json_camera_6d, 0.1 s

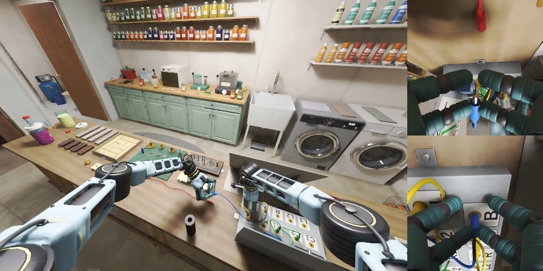R 236 337 675, 19 83 53, 39 -56 73, 27, tips 19 -22 131, 19 22 131, -19 9 126, -19 -9 126. L 40 303 680, 61 78 11, 51 -50 70, 4, tips 19 10 109, 19 -10 109, -19 -11 109, -19 11 109. Base. Camera 729, 0 -81 -58
{"right": {"position": [0.236, 0.337, 0.675], "rotation": [-0.900, -0.063, 0.431, 0.390, -0.557, 0.733], "gripper": 0.027, "thumb": [0.019, -0.022, 0.131], "index": [0.019, 0.022, 0.131], "middle": [-0.019, 0.009, 0.126], "ring": [-0.019, -0.009, 0.126]}, "left": {"position": [0.040, 0.303, 0.680], "rotation": [-0.602, 0.369, 0.708, 0.512, -0.502, 0.697], "gripper": 0.004, "thumb": [0.019, 0.010, 0.109], "index": [0.019, -0.010, 0.109], "middle": [-0.019, -0.011, 0.109], "ring": [-0.019, 0.011, 0.109]}, "base": [0.000, 0.000, 0.000]}

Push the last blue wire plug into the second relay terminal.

{"right": {"position": [0.237, 0.337, 0.676], "rotation": [-0.903, -0.074, 0.423, 0.390, -0.555, 0.735], "gripper": 0.027, "thumb": [0.019, -0.022, 0.131], "index": [0.019, 0.022, 0.131], "middle": [-0.019, 0.002, 0.124], "ring": [-0.019, -0.002, 0.124]}, "left": {"position": [0.041, 0.303, 0.682], "rotation": [-0.603, 0.370, 0.707, 0.512, -0.501, 0.698], "gripper": 0.004, "thumb": [0.019, 0.010, 0.109], "index": [0.019, -0.010, 0.110], "middle": [-0.019, -0.002, 0.103], "ring": [-0.019, 0.003, 0.104]}, "base": [0.000, 0.000, 0.000]}
